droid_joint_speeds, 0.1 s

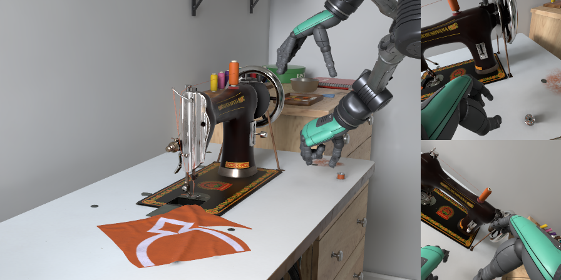R joints 121 14 -77 93 68 -98 75, 546 56 243, 0 0 -100, 100 0 0, 96, tips 15 -12 123, 21 106 124, 4 106 125, -13 107 122, -28 104 102. L joints -32 126 39 136 45 -42 117, 494 98 54, 6 -41 -91, -99 -11 -2, 20, tips 15 -22 124, 15 -71 126, 6 -43 74, -10 -40 66, -21 -39 60. Torso joints 123. Camera 126 1478 399, 41 -89 -21, -91 -42 1

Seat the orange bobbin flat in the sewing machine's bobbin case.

[0.00, -0.01, 0.00, -0.01, 0.00, 0.00, 0.00, 0.00, 0.000, 0.000, 0.000, 0.000, 0.000, 0.000, 0.000, 0.000, 0.000, 0.000, 0.000, 0.000, 0.000, 0.000, 0.000, -0.32, 0.57, 0.41, 0.05, -0.13, -0.40, 0.64, 0.79, 0.000, 0.000, 0.000, 0.000, 0.000, 0.000, 0.000, 0.000, 0.000, 0.000, 0.000, 0.000, 0.000, 0.000, 0.000, 0.000]
